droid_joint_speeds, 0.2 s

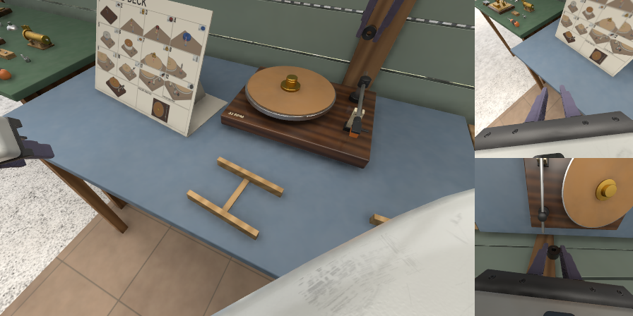R joints 100 63 -72 65 -112 101 -128, 539 -587 204, 26 -24 -94, 82 57 8, 30. L joints 84 51 -71 131 -125 92 74, 501 180 146, 67 -3 -74, -2 -100 2, 32. Torso joints 278. Base. Head -25 50. Camera 140 -32 423, 58 -27 -77, -42 -91 0

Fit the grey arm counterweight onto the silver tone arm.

[-0.29, 0.23, -0.13, -0.02, -0.21, -0.55, -0.50, 1.00, -0.01, 0.01, 0.00, -0.01, 0.00, -0.01, -0.01, 0.75, 0.000, 0.000, 0.000, 0.00, 0.00, 0.00]
